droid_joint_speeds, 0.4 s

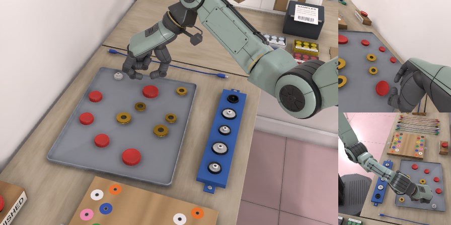R joints 54 32 74 30 -85 -53, 542 -453 35, -1 1 -100, 100 3 -1, 6, tips 22 38 129, 24 74 131, 8 52 89, -13 49 80. Torso joints 618. Camera 563 356 681, -8 -72 -69, -100 6 5

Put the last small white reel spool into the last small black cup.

[-0.12, 0.49, -0.93, -0.02, 0.45, -0.08, 0.95, 0.000, 0.000, 0.000, 0.000, 0.000, 0.000, 0.000, 0.000, 0.000, 0.000, 0.000, 0.000, 0.000]
